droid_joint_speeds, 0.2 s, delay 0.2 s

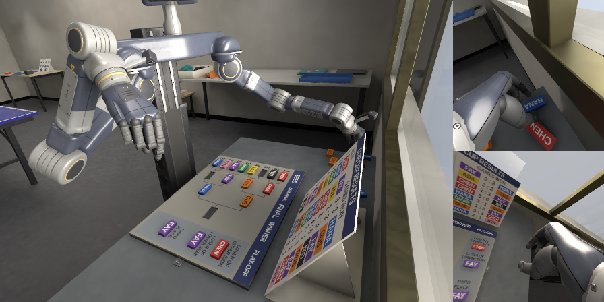R joints 71 71 -35 114 70 -114 21, 400 -350 335, 0 0 -100, 100 -1 0, 17, tips 15 24 124, 15 69 125, 7 43 74, -10 40 66, -22 39 60. L joints 58 55 -75 63 11 -77 115, 566 526 31, 37 6 -93, 17 -99 0, 20, tips 15 -22 124, 15 -71 125, 6 -43 74, -9 -40 66, -21 -39 60. Torso joints 557. Base. Camera 838 -554 546, -65 62 -44, 71 70 -7

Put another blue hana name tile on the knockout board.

[0.00, 0.00, 0.00, 0.00, 0.00, 0.00, 0.00, 0.82, 0.000, 0.000, 0.000, 0.000, 0.000, 0.000, 0.000, 0.000, 0.000, 0.000, 0.000, 0.000, 0.000, 0.000, 0.000, -0.02, 0.01, 0.02, -0.03, 0.02, 0.00, -0.01, 0.79, 0.000, 0.000, 0.000, 0.000, 0.000, 0.000, 0.000, 0.000, 0.000, 0.000, 0.000, 0.000, 0.000, 0.000, 0.000, 0.000, 0.000, 0.000, 0.00]
